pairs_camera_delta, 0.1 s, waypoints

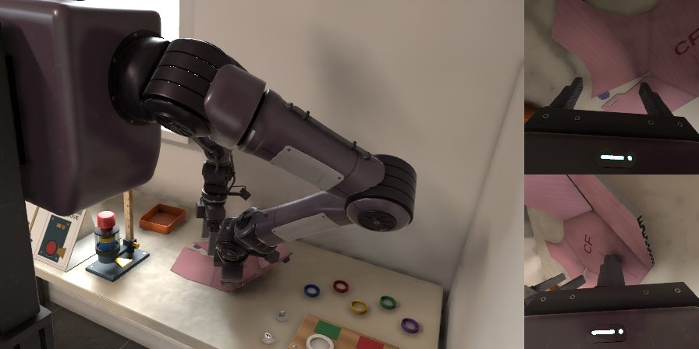R -72 248 1028, -7 57 82, -5 82 -57, 0. L -149 186 1149, -16 94 31, 29 34 -89, 90. Base. Camera 641, 9 -92 -38

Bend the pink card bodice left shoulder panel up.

R: position x=-3 y=+10 z=+5 rotation rx=-0.1 ry=+0.5 rz=+0.2 grip=+1 | L: position x=-2 y=+7 z=+3 rotation rx=+0.0 ry=+0.1 rz=+0.0 | base forward=+0 left=+0 turn_left=+0.0
